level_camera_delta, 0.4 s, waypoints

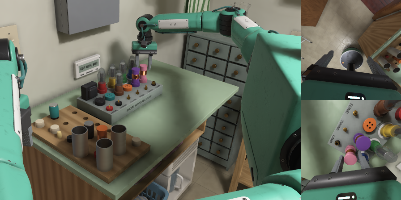R 1 549 1301, 0 100 -1, -99 0 -16, 46. L -250 408 461, 0 100 0, 14 0 99, 110. Base. Camera 1572, 3 49 87, 100 -6 0

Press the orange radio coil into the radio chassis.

R501494500500500500500 L501500499500500500500 B500500500
